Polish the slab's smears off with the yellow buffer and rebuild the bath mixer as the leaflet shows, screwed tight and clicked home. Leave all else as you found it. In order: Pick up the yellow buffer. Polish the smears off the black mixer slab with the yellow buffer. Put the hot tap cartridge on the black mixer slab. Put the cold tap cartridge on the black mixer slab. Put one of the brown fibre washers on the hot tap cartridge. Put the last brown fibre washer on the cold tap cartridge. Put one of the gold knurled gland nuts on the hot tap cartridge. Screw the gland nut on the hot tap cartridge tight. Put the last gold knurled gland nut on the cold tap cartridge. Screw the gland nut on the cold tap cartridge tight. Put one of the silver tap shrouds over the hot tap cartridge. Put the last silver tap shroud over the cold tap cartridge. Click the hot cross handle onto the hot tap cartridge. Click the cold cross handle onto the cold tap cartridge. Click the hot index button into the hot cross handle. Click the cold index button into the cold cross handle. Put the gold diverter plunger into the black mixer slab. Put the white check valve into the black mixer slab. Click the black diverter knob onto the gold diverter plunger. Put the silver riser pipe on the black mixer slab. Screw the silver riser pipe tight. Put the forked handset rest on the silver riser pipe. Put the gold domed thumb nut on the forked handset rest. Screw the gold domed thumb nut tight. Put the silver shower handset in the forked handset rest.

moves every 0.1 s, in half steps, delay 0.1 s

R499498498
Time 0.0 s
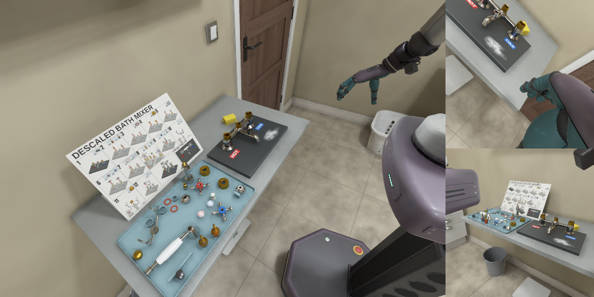C545 R617618427500600500408500539096t515488623i521606624m504606625r487607622l472604602e634491376

hold
Ri501500500r500489501l500498501
Ri502500500m501500500r500458494l502476507
Ri502500500m502500500r502437467l506446496
Rm502500500r503451448l507440468
Rl505463455
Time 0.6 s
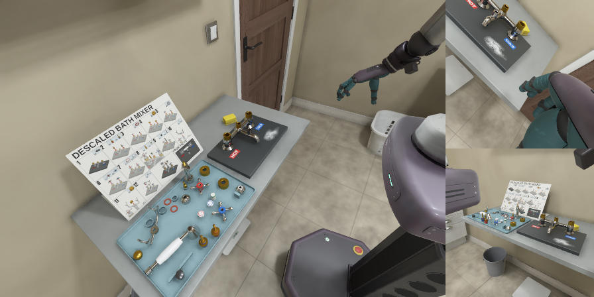C545 R617618427500600500408500539096t515488623i523605624m505606625r488561613l474575609e634491376

Rl501490466
Rl500500486
Rr500500495l500501494
B503501495
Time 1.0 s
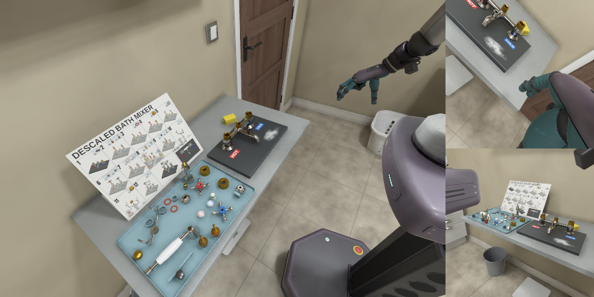C545 R617618427500600500408500539096t515488623i523606624m506606625r490540571l478538563e634491376

B511504481
B521507462
B529509447
R494500499 B534511439
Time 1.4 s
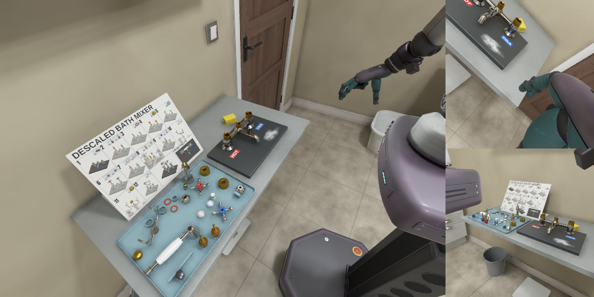C545 R619618427500600500410500544096t515488623i523606624m506606625r490540566l479539560e633491376

B534511438
B531510444
B524507456
B514504473
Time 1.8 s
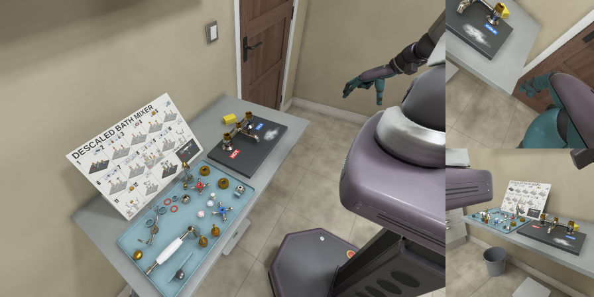C545 R623618428500600500419500559096t515488623i523606624m506606625r490540566l479539560e628491375

hold
hold
hold
hold
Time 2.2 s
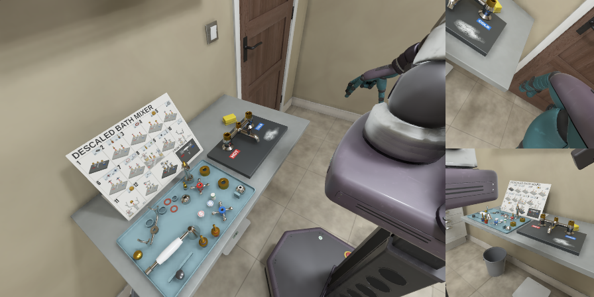C545 R625618428500600500422500563096t515488623i523606624m506606625r490540566l479539560e627491375

hold
hold
R498502499
R500510497e500512500
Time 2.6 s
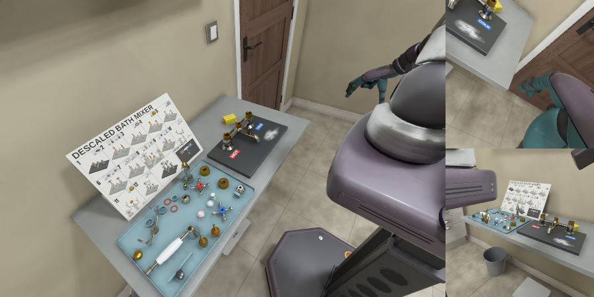C545 R625618428500600500422500563096t515488623i523606624m506606625r490540566l479539560e628491375

R500522497e500524500
R500536497e498538499
R498546499e500548500
R498556499e503556502
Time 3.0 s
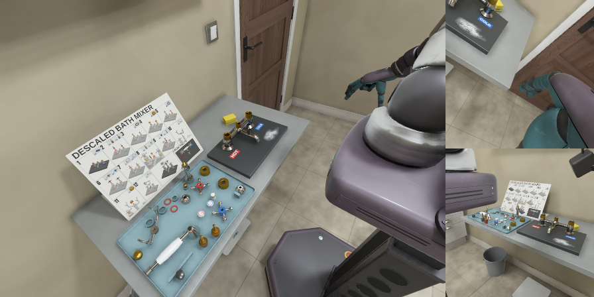C545 R625622428500600500422500563096t515488623i523606624m506606625r490540566l479539560e628494375

R498562499e506560505
R500560500e505558504
R500556500e502554501
R498552499e500552500
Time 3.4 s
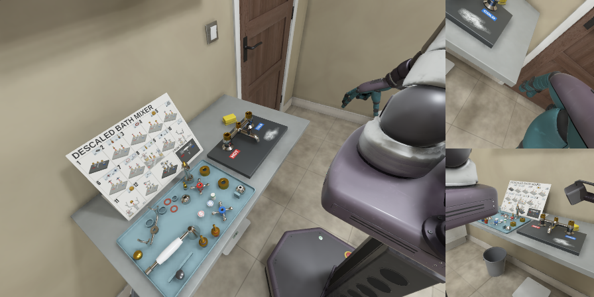C545 R625632428500600500422500563096t515488623i523606624m506606625r490540566l479539560e628504375

R498552499e500552500
R500550497e498552499
R500552497e498554499
R500552497e498554499
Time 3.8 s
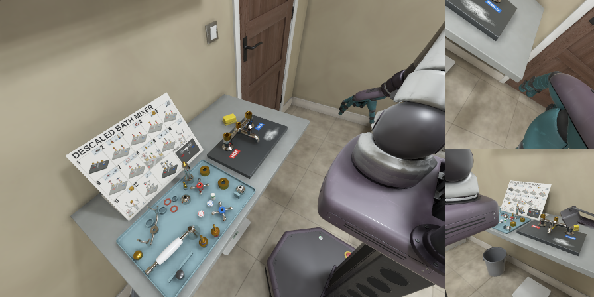C545 R625641428500600500422500563096t515488623i523606624m506606625r490540566l479539560e628513375

R498554499e500556500
R498556499e502556501
R498552499e500554500
R498552499e500552500
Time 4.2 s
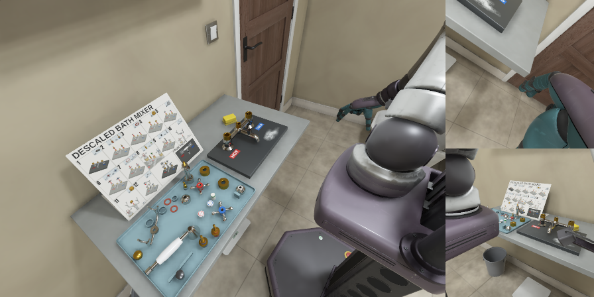C545 R625650428500600500422500563096t515488623i523606624m506606625r490540566l479539560e628522375

R498552499e500552500
R498552499e500554500
R498554499e500554500
R498550499e498552499
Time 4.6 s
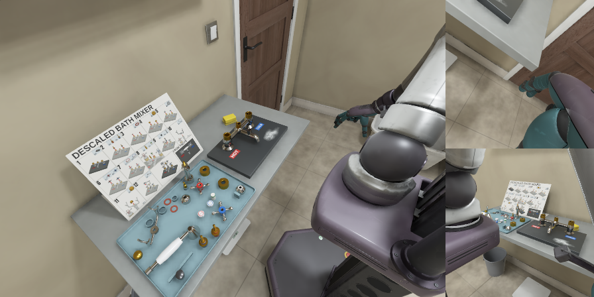C545 R625660428500600500422500563096t515488623i523606624m506606625r490540566l479539560e628531375

R498552499e500554500
R498552499e500552500
R500552497e500552500
R501548498e498550499
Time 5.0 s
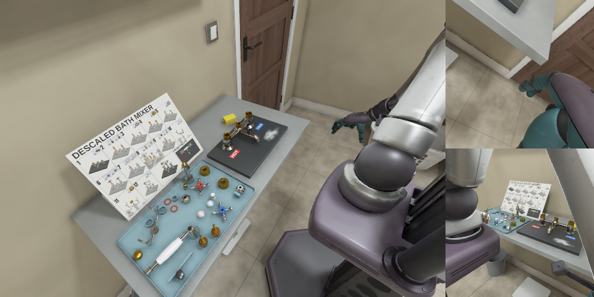C545 R625669428500600500422500563096t515488623i523606624m506606625r490540566l479539560e628541375

R500542497e495546496
R498530499e492538494
R498518499
hold
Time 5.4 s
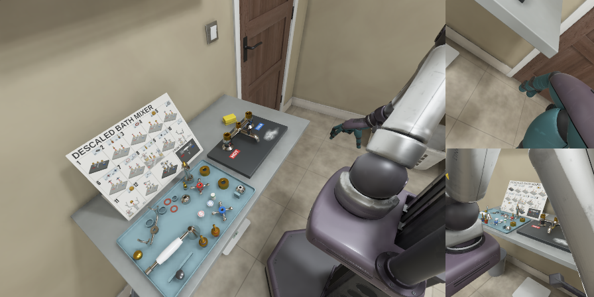C545 R625676428500600500422500563096t515488623i523606624m506606625r490540566l479539560e628548375

hold
hold
R498476499
R496450495
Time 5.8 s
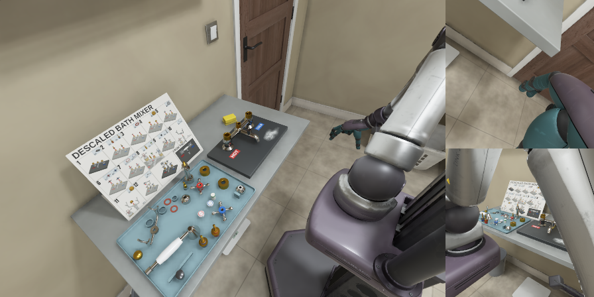C545 R625677428500600500422500563096t515488623i523606624m506606625r490540566l479539560e627550375

R488430470
R477430439
R463444408
R457460388
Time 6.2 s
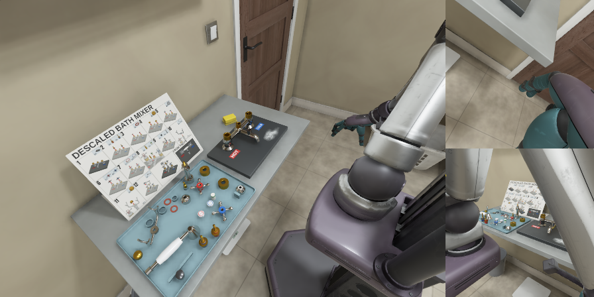C545 R622666422500600500422500563096t515488623i523606624m506606625r490540566l479539560e621543369

R454472380
R454476383e438460439
R459482403e440470453
R470486431500500500500t500505501i500493501m500494500e453478466
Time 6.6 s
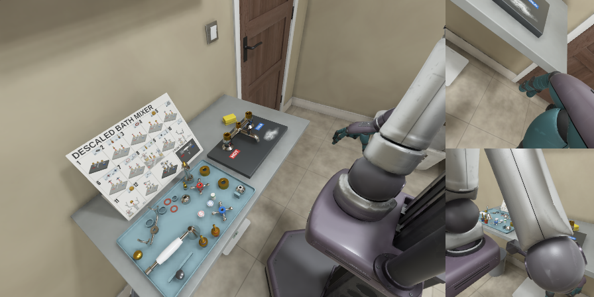C545 R615661403500600500422500563096t515488623i523606624m506606625r490540566l479539560e612534356

R491488485505500494500t500512501i500485501m500488500
R508486539511500489500t500513501i500486501m500488500
R523482591520502480500t500513500i501489500m500488500
R528476623527504475500t500506500i501496500m500489500
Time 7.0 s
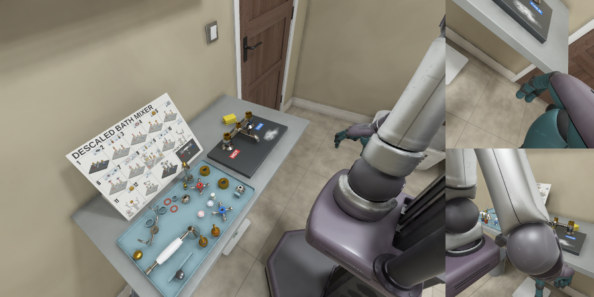C545 R614659402504600505422500563077t515500624i523590626m506594625r490540566l479539560e605531352

R526466642532504472500t500506500i500497500m500495500
R522458648532506472500t500502500i499500500m501500500
R512448651534506473500t500515500i499493500m500495500r500501498l500500498
R505442650532508475500t500502500i500498500m500498500r500501500l501500500e497504513
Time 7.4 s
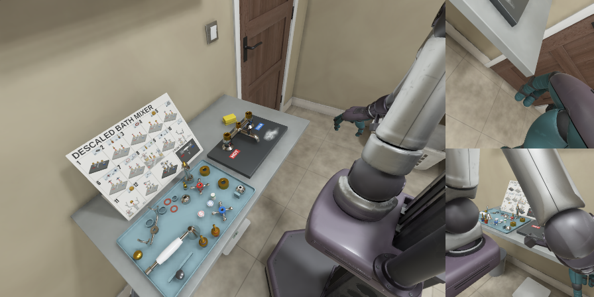C545 R619653426520596521424502565065t515507624i523587626m507587625r490540566l479539560e604531355

R493432646533510477500t501516499i500492500m500491499r500500499l500500499
R485426643532510479500t500495500i501502500m500501500r500500501l500500501
R472420638532512482500
R461416635529512485500
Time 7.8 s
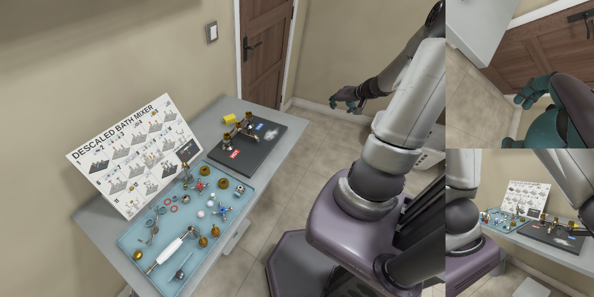C545 R618642451534587536428499569053t516515625i524582626m506582625r490540566l479539559e603532357

R448410626527514488500
R439408617525514491500
R438418593521514496500e489502514
R440430570516512499500e494502511
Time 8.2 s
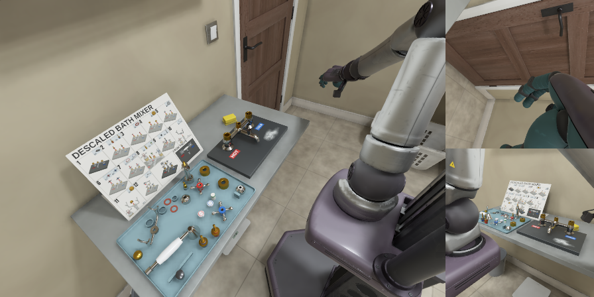C545 R610627473543578545433493574061t515509625i524585626m506585625r490541566l479539560e600533360

R446442554512510501500e518504509
R441442550508508503500e530510510
R421430553506510505500e528512516
R395420550503510510500e508510522
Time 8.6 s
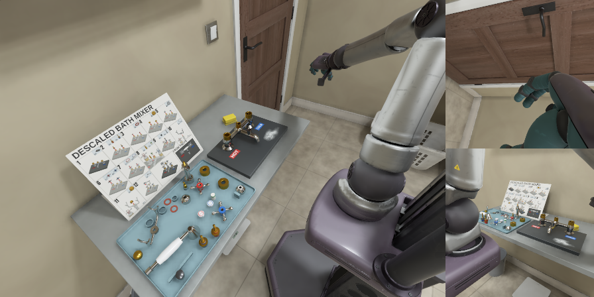C545 R600617483545576547438488578061t515509625i524585626m506585625r490541566l479539560e602534362

R371418539499510514500e493508525
R374430526496508515500
R412454513
R456478504
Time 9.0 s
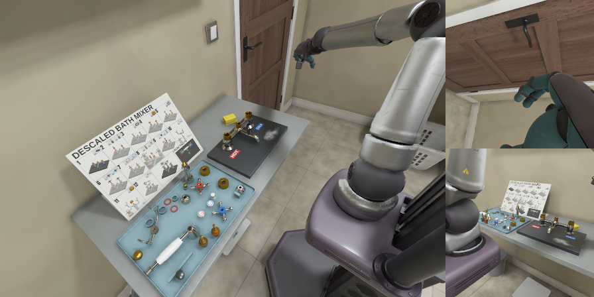C545 R580605489542579544444484581061t515509625i524585626m506585625r490541566l479539560e603535366

hold
hold
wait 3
R504498495
hold
